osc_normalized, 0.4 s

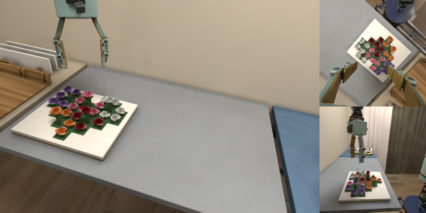R 769 -436 226, 1 0 -100, 12 99 0, 120. Base. Camera -2 -369 589, 72 -36 -59, -40 -91 8

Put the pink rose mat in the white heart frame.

[-0.001, 0.000, 0.069, 0.000, 0.000, 0.000, -1.00, 0.000, 0.000, 0.000]
